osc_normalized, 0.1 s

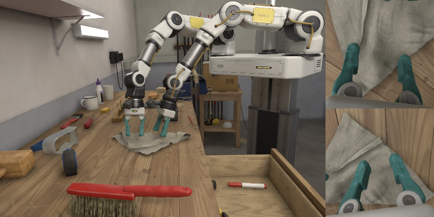R 606 -171 938, 24 21 -95, 81 -58 8, 30. L 507 -145 923, 35 -12 -93, -31 -95 0, 60. Camera 1056 519 1238, -63 -73 -25, -75 66 -5

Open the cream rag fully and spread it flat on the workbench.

[-0.011, 0.006, 0.000, -0.034, -0.003, 0.098, 0.80, -0.017, 0.022, -0.004, -0.014, -0.028, -0.094, 0.45]
